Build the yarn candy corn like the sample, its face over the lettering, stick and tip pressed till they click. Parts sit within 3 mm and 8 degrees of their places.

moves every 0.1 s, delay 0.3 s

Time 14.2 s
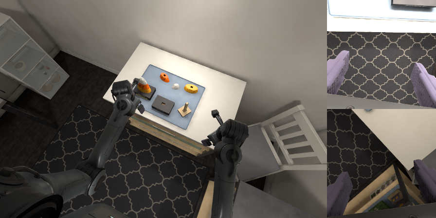C569 R557687287496599510585499552094e541652195 L460699331507600505582497443094e432652244

hold
B500500503
B501499509
B502498519
B503497528
B504497537
B505496545
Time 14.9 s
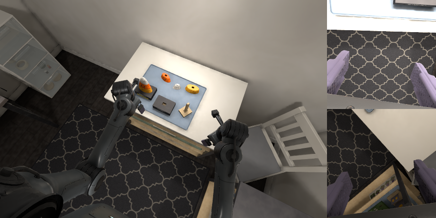C569 R557687287495599510585499553094e541652195 L460699331507600505582497443094e432652244

B506495553
B507494560
B507494565
B508494570
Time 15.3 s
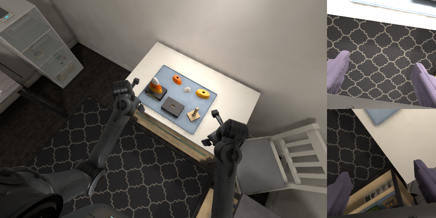C568 R557686289495599510584499554094e542650195 L459698331507600505583497445094e433651244

B508494574
B509493577
B509493579
B509493579
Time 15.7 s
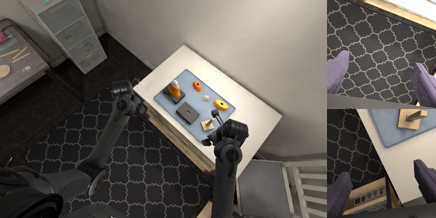C569 R557687290495599510583499556094e544651195 L459699330507600505584497446094e434652244

B509493578
B509493577
B508494574
B507494570
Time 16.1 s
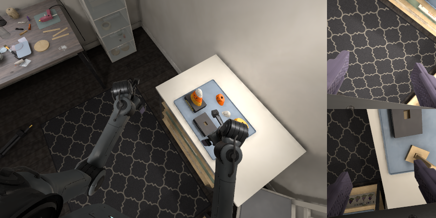C568 R555689289495599510583499556094e542654195 L457701330507600505584497446094e432654243

B507494565
B507494559
B506495552
B505496544
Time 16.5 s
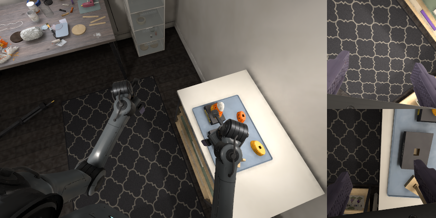C569 R555688286495599510583499555094e541653192 L457700327507600505584497446094e431653241

B504497536
B503498528
B502498519
B501499509
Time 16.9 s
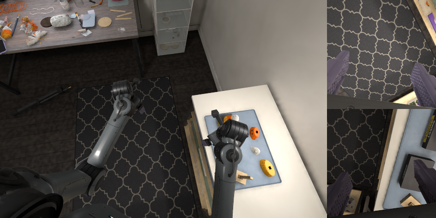C569 R558684288496599510585499553094e542648195 L461696332507600505582497443094e433649245

hold
hold
hold
hold
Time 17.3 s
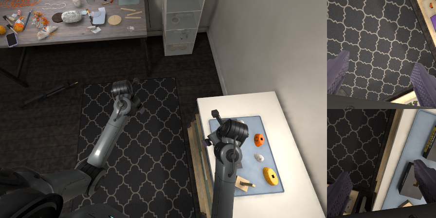C569 R559686287496599510585499552094e542651195 L462699331507600505582497443094e433651244

hold
R501499501500498499500
R501499503501496498500
R502498504502493497500
R503497505503491496500
R505495507504488494500e512500499
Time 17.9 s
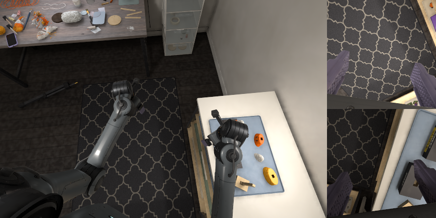C569 R559686287496599510585498553094e543651195 L462699331507600505582497443094e433651245

R505494509504485493500e516499499
R505494510504483492500e515499499
R505494511505480490500e516499498
R505494511505478488500e518499498
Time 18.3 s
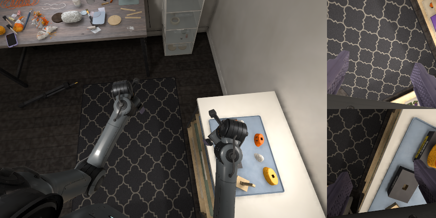C569 R560685289501599514576490564094e546651194 L462699331507600505582497443094e433651245

R506493511504476487500e520498498
R505492511504474486500e522496498
R505492511503471485500e523495498
R504493510502469483500
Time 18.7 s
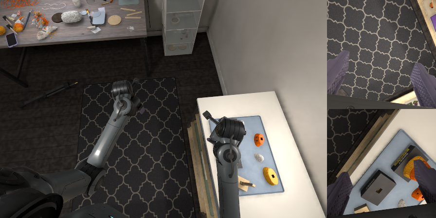C569 R562682294511597522551475582094e553650194 L462699331507600505582497443094e433651245

R504494509501468481500
R504495507501467479500
R503496506500466478500e529491496
R503498503498465477500e526490496
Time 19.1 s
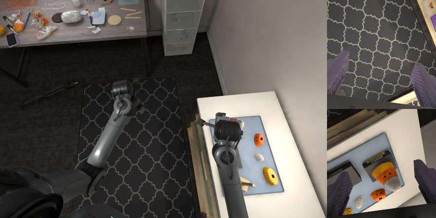C569 R564679299521592534504465594094e563649193 L462699331507600505582497443094e433651244

R503499501497465476500e528488494
R505500498496464474500e530486493
R505502495495464473500e529485492
R505505492494464472500e529483491
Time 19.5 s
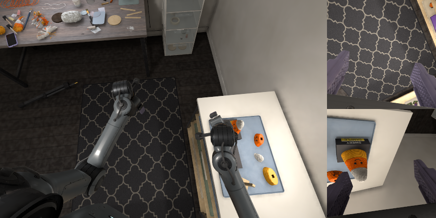C569 R566677301530583547446474580094e576644191 L462699331507600505582497443094e433651245

R507507489492465471500e529481490
R509507486492465471500e528480490
R510508483491466470500e527478488
R512510479490467470500e525477488
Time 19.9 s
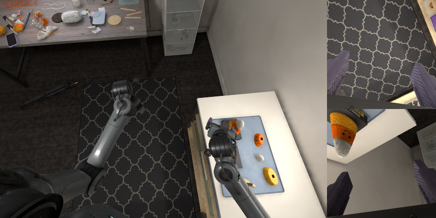C569 R568678299533574558408511539094e590637187 L462699331507600505582497443094e433651245

R514510477490468470500e524476486
R516510474490469470500
R517509472489470471500
R518509470489471471500
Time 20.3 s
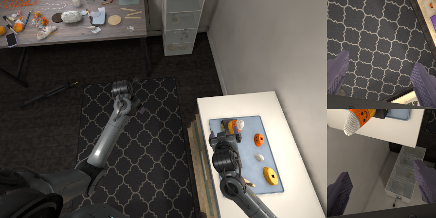C569 R572682292533567566417555486094e602627182 L462699331507600505582497443094e433651245

R520509467489473472500
R520508466489474473500e516473484
R520506465489475474500e514472485
R521504465490477475500e512473483
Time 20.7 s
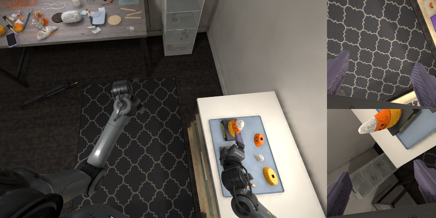C569 R580686279531564570465576446094e611616176 L462699331507600505582497443094e433651245

R520503464490478476500e509475483
R519501465490479477500e508475483
R518500466490481479500e506476484
R517500467491483481500e504478485
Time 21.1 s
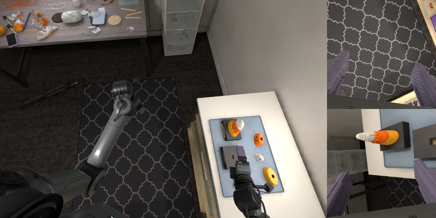C569 R589689263529564571519569430094e617604168 L462699331507600505582497443094e433651245

R516498468492484482500e503478484
R514497470492485483500e502480486
R512497472493487485500e500484487
R511497474494488486500e500485488
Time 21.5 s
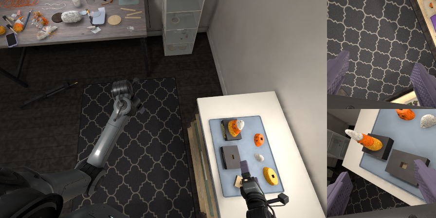C569 R597689248529565570559545434094e620593161 L462698331507600505582497443094e433651245

R510497476494489488500
R509496480495491490500
R507497482496493491500
R505497485496494492500
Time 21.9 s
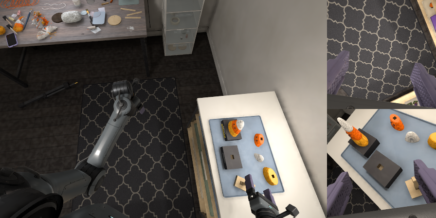C569 R603687235530565569581521445094e620585155 L462699331507600505582497443094e433651245

R504497488497495494500
R503498491498496496500
R502499494498498497500
hold
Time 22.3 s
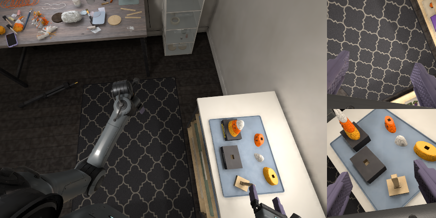C569 R606686227531566568589505454094e620580150 L462698331507600505582497443094e433651245

R500500499
hold
R500500500
hold
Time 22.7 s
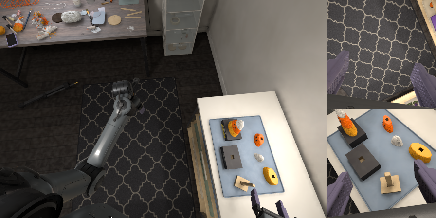C569 R607685224532566568591500458094e619578149 L462698331507600505582497443094e433651245

R501501500 L500501500
R500506500e501506501 L500506500e500506500
R500514500e501514501 L500514500e500514500
R500521500e500521501 L500520500e501520500
R500525500e500525503 L500525500e502521499
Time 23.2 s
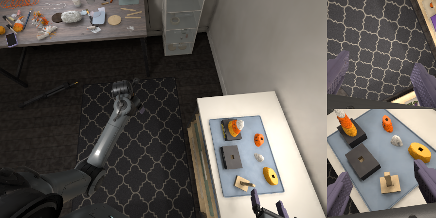C569 R607685224532566568590500457094e619578149 L462699331507600505582497443094e433651245

R500525501e501525503 L500526500e503521499
R500522500e500522501 L500522500e501520500
R500520499e500520500 L500519500e500520500
R500519500e500519499 L500519500e499520500
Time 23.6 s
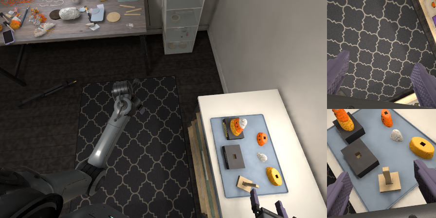C568 R610687224531566568591500458094e624579150 L465701330507600505582497443094e437651243

R500519500e500519499 L500519500e499520500
R500519499e500519499 L500519500e499520500
R500514500e499516497 L500515500e497520501
R500507501e499509496 L500508500e497514501
